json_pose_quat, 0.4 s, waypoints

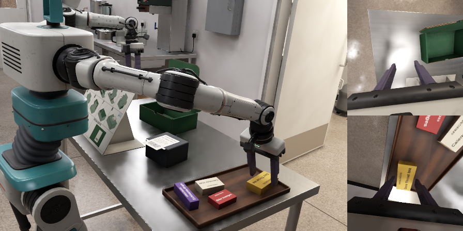R 496 -586 43, 36 2 -93, -5 100 0, 67. L 578 260 183, 0 -14 -99, 1 -99 14, 62. Base. Camera -368 -1053 573, 65 68 -34, 74 -67 7
{"right": {"position": [0.496, -0.586, 0.043], "rotation": [0.181, -0.025, 0.983, 0.006], "gripper": 0.067}, "left": {"position": [0.578, 0.260, 0.183], "rotation": [0.069, 0.998, 0.004, 0.000], "gripper": 0.062}, "base": [0.000, 0.000, 0.000]}

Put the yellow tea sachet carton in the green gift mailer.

{"right": {"position": [0.497, -0.586, 0.030], "rotation": [0.183, -0.025, 0.983, 0.005]}, "base": [0.000, 0.000, -0.001]}
